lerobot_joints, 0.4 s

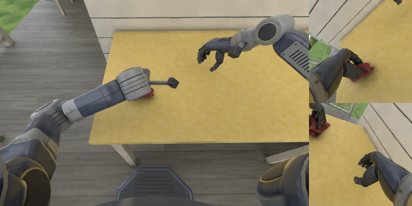R joints 60 85 -82 92 93 -58 -11, 544 -215 903, 5 5 -100, 76 65 7, 43, tips 15 18 125, 21 76 125, 4 76 126, -12 77 121, -28 78 109. L joints 21 55 -75 115 17 -104 67, 455 35 853, 10 0 -99, -99 -1 -10, 4, tips 13 -39 124, 21 -58 126, 4 -59 126, -13 -53 122, -27 -53 109. Torso joints 466. Base. Head 0 58. Camera 102 -1 1313, 53 0 -85, 0 -100 0
{"right_j1.pos": 60.3, "right_j2.pos": 85.0, "right_j3.pos": -81.7, "right_j4.pos": 92.0, "right_j5.pos": 92.9, "right_j6.pos": -57.9, "right_j7.pos": -11.4, "right_grip.pos": 45, "right_thumb_x.pos": 15.0, "right_thumb_y.pos": 17.8, "right_thumb_z.pos": 124.5, "right_index_x.pos": 20.8, "right_index_y.pos": 76.1, "right_index_z.pos": 125.4, "right_middle_x.pos": 3.9, "right_middle_y.pos": 76.5, "right_middle_z.pos": 125.7, "right_ring_x.pos": -12.3, "right_ring_y.pos": 76.6, "right_ring_z.pos": 121.4, "right_little_x.pos": -28.0, "right_little_y.pos": 78.3, "right_little_z.pos": 109.4, "left_j1.pos": 21.1, "left_j2.pos": 54.8, "left_j3.pos": -74.8, "left_j4.pos": 114.7, "left_j5.pos": 17.1, "left_j6.pos": -103.8, "left_j7.pos": 66.8, "left_grip.pos": 5, "left_thumb_x.pos": 13.0, "left_thumb_y.pos": -39.1, "left_thumb_z.pos": 123.6, "left_index_x.pos": 20.6, "left_index_y.pos": -58.1, "left_index_z.pos": 125.8, "left_middle_x.pos": 4.0, "left_middle_y.pos": -59.0, "left_middle_z.pos": 125.9, "left_ring_x.pos": -12.9, "left_ring_y.pos": -53.4, "left_ring_z.pos": 122.5, "left_little_x.pos": -27.1, "left_little_y.pos": -52.8, "left_little_z.pos": 109.2, "t1.pos": 466.1, "forward.pos": 0.0, "left.pos": 0.0, "turn_left.pos": 0.0, "pan.pos": 0.0, "tilt.pos": 58.0}

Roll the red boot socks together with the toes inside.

{"right_j1.pos": 60.3, "right_j2.pos": 85.0, "right_j3.pos": -81.7, "right_j4.pos": 92.0, "right_j5.pos": 92.9, "right_j6.pos": -57.9, "right_j7.pos": -11.3, "right_grip.pos": 46, "right_thumb_x.pos": 15.1, "right_thumb_y.pos": 18.2, "right_thumb_z.pos": 124.5, "right_index_x.pos": 20.8, "right_index_y.pos": 76.0, "right_index_z.pos": 125.4, "right_middle_x.pos": 4.0, "right_middle_y.pos": 75.9, "right_middle_z.pos": 125.7, "right_ring_x.pos": -12.3, "right_ring_y.pos": 76.9, "right_ring_z.pos": 121.4, "right_little_x.pos": -27.9, "right_little_y.pos": 77.8, "right_little_z.pos": 109.4, "left_j1.pos": 22.1, "left_j2.pos": 54.2, "left_j3.pos": -74.6, "left_j4.pos": 115.5, "left_j5.pos": 17.2, "left_j6.pos": -103.3, "left_j7.pos": 66.7, "left_grip.pos": 0, "left_thumb_x.pos": 21.1, "left_thumb_y.pos": -80.1, "left_thumb_z.pos": 99.4, "left_index_x.pos": 19.7, "left_index_y.pos": -33.4, "left_index_z.pos": 113.9, "left_middle_x.pos": 4.7, "left_middle_y.pos": -44.8, "left_middle_z.pos": 119.2, "left_ring_x.pos": -12.2, "left_ring_y.pos": -51.3, "left_ring_z.pos": 121.6, "left_little_x.pos": -27.1, "left_little_y.pos": -52.8, "left_little_z.pos": 109.2, "t1.pos": 466.1, "forward.pos": 0.0, "left.pos": 0.0, "turn_left.pos": 0.0, "pan.pos": -0.1, "tilt.pos": 57.9}
